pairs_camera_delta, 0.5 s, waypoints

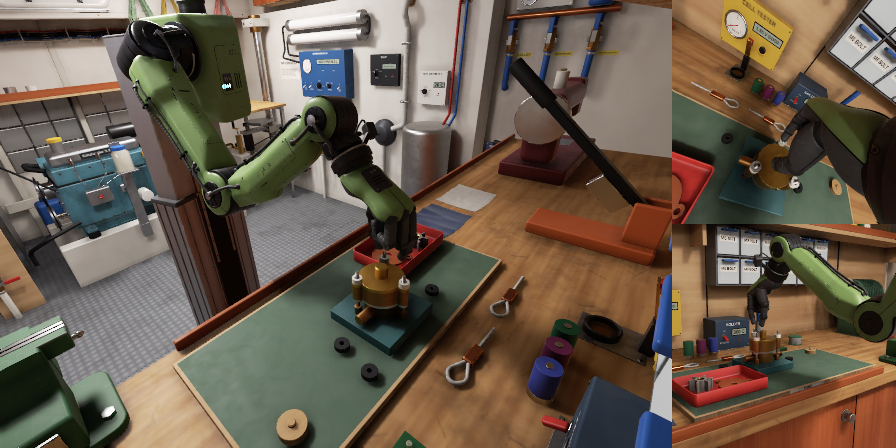R 88 38 535, 9 86 51, 65 33 -68, 17, tips 15 24 124, 16 69 126, 7 43 74, -10 40 66. Camera 1347, -6 -87 -48

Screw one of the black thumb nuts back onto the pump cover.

position x=+73 y=+23 z=+50 rotation rx=-2.3 ry=-13.5 rz=-6.1 thumb thumb_x=+0 thumb_y=+0 thumb_z=+0 index index_x=+0 index_y=+0 index_z=+0 middle middle_x=+0 middle_y=+0 middle_z=+0 ring ring_x=+0 ring_y=+0 ring_z=+0
